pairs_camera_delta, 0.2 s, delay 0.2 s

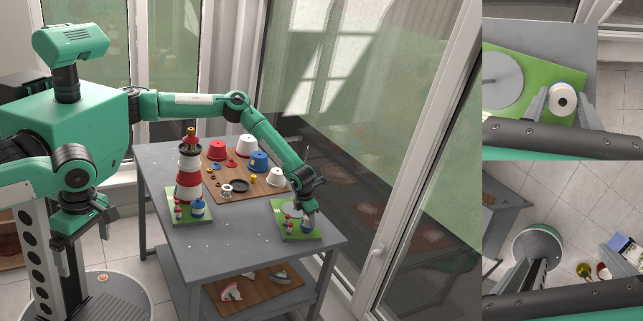R -328 192 783, -11 86 50, -36 43 -83, 110. L 260 225 1416, 22 80 56, 27 50 -82, 46. Base. Camera 945, 11 -86 -50

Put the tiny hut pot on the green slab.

R: position x=+0 y=+0 z=+0 rotation rx=-0.1 ry=+0.0 rz=+0.0 | L: position x=+1 y=+7 z=+6 grip=-6 | base forward=+0 left=+0 turn_left=+0.0
